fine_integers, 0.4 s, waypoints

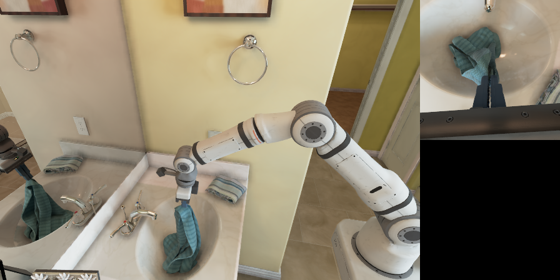R 723 -30 1055, 12 -10 -99, 12 -99 12, 3. Camera 498 548 1694, 18 -84 -51, -98 -21 0
72261,-3048,105514,30213,1970,1666,262

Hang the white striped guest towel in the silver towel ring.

72121,-4857,98412,29496,4544,566,0
